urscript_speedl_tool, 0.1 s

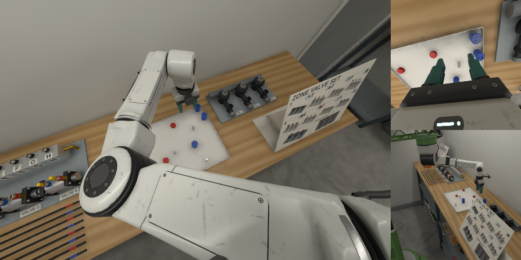R -37 508 319, 0 100 0, 93 0 38, 55. Base. Head -28 68. Camera 629, 0 93 37, 100 0 0

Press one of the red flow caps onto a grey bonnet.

speedl(in_tool([-0.018, -0.207, 0.091, 0.03, 0.01, -0.35]), a=5)
rq_move(118)
set_base([0.000, 0.000, 0.00])
set_head([0.00, 0.00])
